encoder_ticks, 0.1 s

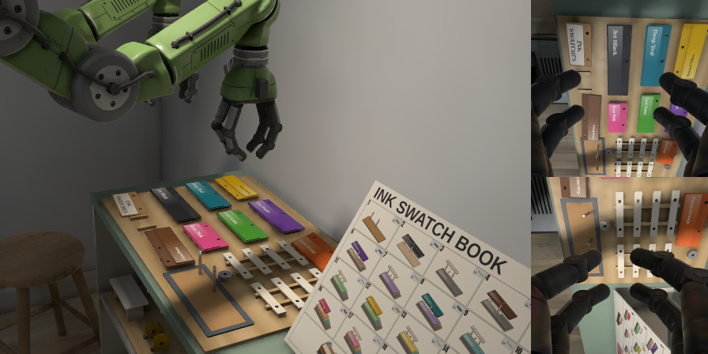R joints -17 -13 54 73 117 151 134, 459 -84 1005, 0 0 -100, 100 1 0, 24, tips 18 -23 146, 18 17 146, -18 17 146, -18 -17 146. L joints 14 -16 54 76 117 152 -77, 449 290 1004, 0 -1 -100, 100 1 0, 69, tips 18 43 147, 18 -42 147, -18 -42 147, -18 42 147. Torso joints 847. Base. Camera -12 -978 1368, 46 80 -38, 88 -48 5
1857,1902,2659,2880,3381,3766,3569,24,18,-23,146,18,17,146,-18,17,146,-18,-17,146,2211,1863,2668,2918,3378,3778,1168,69,18,43,147,18,-42,147,-18,-42,147,-18,42,147,847,0,0,2048

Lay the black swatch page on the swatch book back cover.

1859,1900,2661,2881,3380,3767,3566,14,18,-23,147,18,19,146,-18,19,146,-18,-19,146,2208,1862,2668,2918,3377,3779,1169,69,18,42,147,18,-42,147,-18,-42,147,-18,42,147,847,0,0,2048
